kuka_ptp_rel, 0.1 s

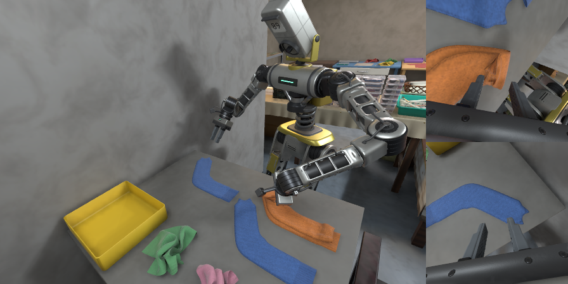R joints 18 36 -32 131 21 -93 42, 423 -176 144, 57 5 -82, 9 -100 0, 36. L joints 62 59 -87 84 117 -76 -18, 380 257 68, -32 -53 -79, -41 -67 62, 46. Torso joints 447. Base. Camera 850 722 637, -37 -81 -45, -89 46 -8

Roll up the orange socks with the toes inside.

L: PTP_REL {A1 1.02, A2 0.73, A3 -0.55, A4 3.64, A5 -3.72, A6 1.42, A7 3.92}
